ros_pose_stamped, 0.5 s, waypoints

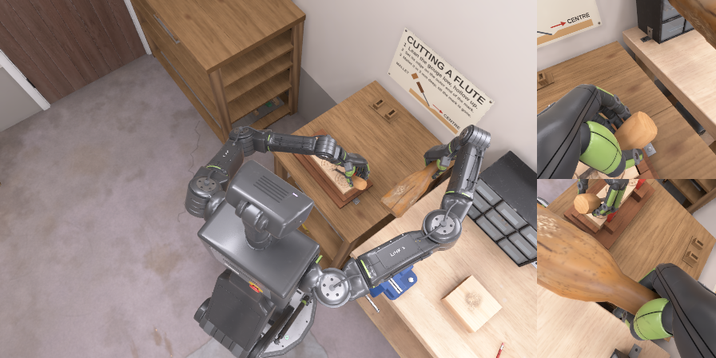R 582 -307 1096, -18 -39 -90, 21 88 -42, 0, tips 13 50 120, 21 46 123, 3 47 122, -13 47 122, -27 48 108. L 471 -100 987, -23 -38 -90, -90 44 4, 32, tips 15 -21 125, 22 -69 125, 4 -67 125, -12 -64 122, -27 -65 109. Base. Camera -173 -203 2278, 33 26 -91, 59 -81 -2
right_pose: {position: {x: 0.5823, y: -0.3074, z: 1.0964}, orientation: {x: -0.123, y: -0.968, z: 0.210, w: 0.064}}
right_gripper: {position: 0.0000}
right_thumb: {thumb_x: 0.0131, thumb_y: 0.0503, thumb_z: 0.1196}
right_index: {index_x: 0.0210, index_y: 0.0458, index_z: 0.1229}
right_middle: {middle_x: 0.0026, middle_y: 0.0469, middle_z: 0.1222}
right_ring: {ring_x: -0.0125, ring_y: 0.0472, ring_z: 0.1220}
right_little: {little_x: -0.0272, little_y: 0.0481, little_z: 0.1081}
left_pose: {position: {x: 0.4708, y: -0.1000, z: 0.9866}, orientation: {x: 0.521, y: -0.823, z: 0.102, w: 0.203}}
left_gripper: {position: 0.0322}
left_thumb: {thumb_x: 0.0146, thumb_y: -0.0208, thumb_z: 0.1246}
left_index: {index_x: 0.0216, index_y: -0.0686, index_z: 0.1252}
left_middle: {middle_x: 0.0037, middle_y: -0.0675, middle_z: 0.1255}
left_ring: {ring_x: -0.0121, ring_y: -0.0638, ring_z: 0.1218}
left_little: {little_x: -0.0271, little_y: -0.0647, little_z: 0.1093}
base: {forward: 0.0000, left: 0.0000, turn_left: 0.000}

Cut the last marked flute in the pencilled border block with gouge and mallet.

right_pose: {position: {x: 0.5808, y: -0.3068, z: 1.0983}, orientation: {x: -0.121, y: -0.968, z: 0.208, w: 0.074}}
right_gripper: {position: 0.0003}
right_thumb: {thumb_x: 0.0231, thumb_y: 0.0830, thumb_z: 0.0976}
right_index: {index_x: 0.0179, index_y: 0.0184, index_z: 0.1041}
right_middle: {middle_x: 0.0055, middle_y: 0.0385, middle_z: 0.1170}
right_little: {little_x: -0.0263, little_y: 0.0472, little_z: 0.1079}
left_pose: {position: {x: 0.4700, y: -0.0982, z: 0.9881}, orientation: {x: 0.521, y: -0.823, z: 0.102, w: 0.203}}
left_gripper: {position: 0.0170}
left_thumb: {thumb_x: 0.0190, thumb_y: -0.0593, thumb_z: 0.1105}
left_index: {index_x: 0.0207, index_y: -0.0481, index_z: 0.1190}
left_middle: {middle_x: 0.0041, middle_y: -0.0580, middle_z: 0.1222}
left_ring: {ring_x: -0.0121, ring_y: -0.0578, ring_z: 0.1198}
left_little: {little_x: -0.0272, little_y: -0.0652, little_z: 0.1093}
base: {forward: 0.0001, left: 0.0001, turn_left: 0.000}
